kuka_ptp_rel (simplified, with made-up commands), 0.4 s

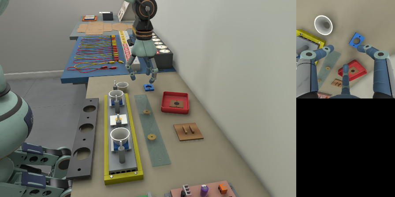R joints 12 25 99 3 45 5, 472 -107 77, 0 -1 -100, 95 -31 0, 68, tips 0 -42 147, 36 21 147, -36 21 147. Torso joints 197. Base. Camera 142 -744 414, 41 75 -52, 88 -47 1

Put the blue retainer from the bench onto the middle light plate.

PTP_REL {A1 -3.04, A2 5.41, A3 -4.06, A4 -0.56, A5 -1.43, A6 2.89}
